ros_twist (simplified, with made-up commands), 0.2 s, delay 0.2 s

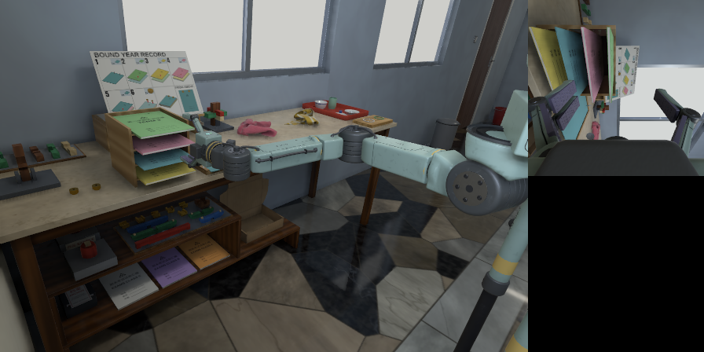R 984 19 205, 94 -33 0, 0 0 100, 116. Base. Camera 356 731 521, 41 -81 -42, -88 -48 6

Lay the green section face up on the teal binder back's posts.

twist: {linear: {x: 0.075, y: -0.029, z: -0.018}, angular: {x: -0.01, y: 0.00, z: -0.02}}
gripper: {position: 0.061}
cmd_vel: {linear: {x: 0.000, y: 0.000}, angular: {z: 0.00}}
